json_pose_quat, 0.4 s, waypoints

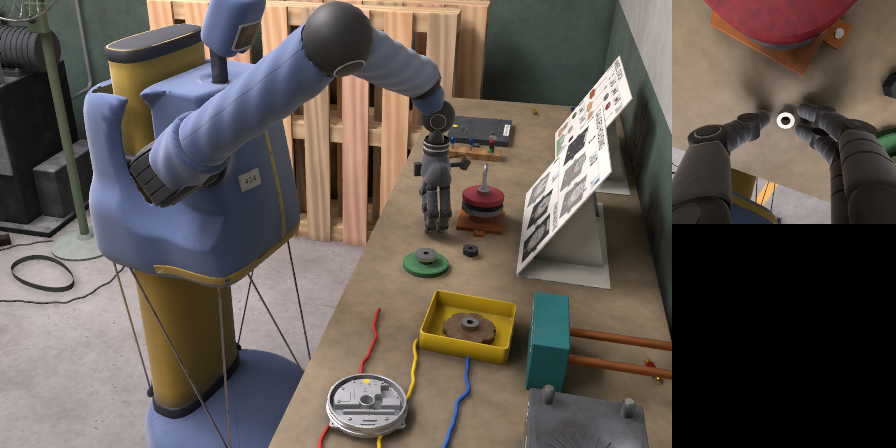R 554 132 22, 0 0 -100, 60 -80 0, 34, tips 0 -30 177, 15 27 178, -15 27 178. Base. Camera 1079 -1311 820, -42 77 -47, 88 48 -1
{"arm": {"position": [0.554, 0.132, 0.022], "rotation": [0.001, -0.949, -0.314, 0.001], "gripper": 0.034, "thumb": [0.000, -0.030, 0.177], "index": [0.015, 0.027, 0.178], "middle": [-0.015, 0.027, 0.178]}, "base": [0.000, 0.000, 0.000]}

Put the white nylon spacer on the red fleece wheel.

{"arm": {"position": [0.554, 0.131, 0.021], "gripper": 0.000, "thumb": [0.000, -0.010, 0.170], "index": [0.015, 0.009, 0.173], "middle": [-0.015, 0.010, 0.173]}}
